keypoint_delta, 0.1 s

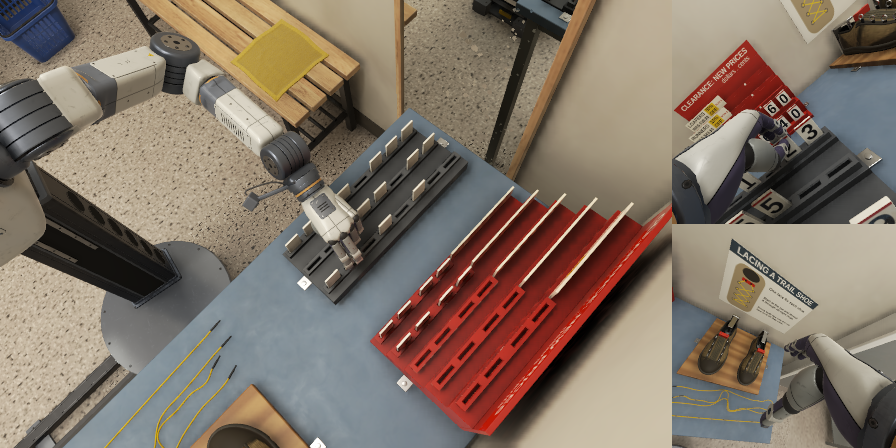R -479 484 -64, 0 100 0, 56 0 -83, 96, tips 15 -12 123, 21 106 124, 4 106 125, -13 107 122, -28 104 102. L -103 921 300, 26 91 -34, -54 42 73, 0, tips 19 -60 115, 23 -73 128, 3 -68 129, -9 -33 67, -20 -33 62. Base. Camera 990, -12 92 36, 99 13 0

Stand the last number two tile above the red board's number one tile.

R500500500 L501490500497503503501499497t499497499i500503500m501503500r500500500l501499500 B500500500
